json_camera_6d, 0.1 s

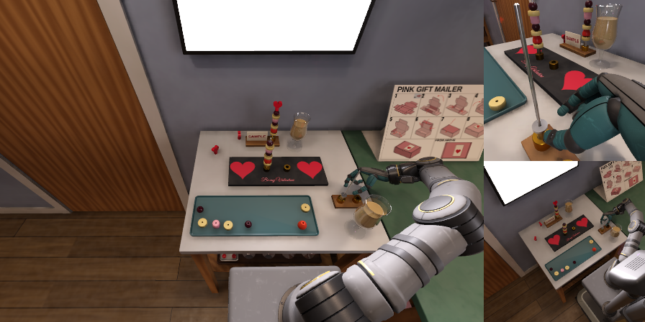R 373 93 743, -61 74 30, -52 -65 56, 13, tips 13 21 105, 13 58 105, 5 37 62. Base. Head -1 50. Camera 696, 0 -65 -76
{"arm": {"position": [0.373, 0.093, 0.743], "rotation": [-0.607, -0.182, -0.774, -0.516, -0.651, 0.557], "gripper": 0.013, "thumb": [0.013, 0.021, 0.105], "index": [0.013, 0.058, 0.105], "middle": [0.005, 0.037, 0.062]}, "base": [0.000, 0.000, 0.000], "head": [-0.012, 0.865]}

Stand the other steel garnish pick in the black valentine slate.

{"arm": {"position": [0.371, 0.097, 0.744], "rotation": [-0.608, -0.182, -0.773, -0.517, -0.648, 0.559], "gripper": 0.013, "thumb": [0.013, 0.021, 0.105], "index": [0.013, 0.058, 0.105], "middle": [0.005, 0.037, 0.062]}, "base": [0.000, 0.000, -0.001], "head": [-0.013, 0.865]}
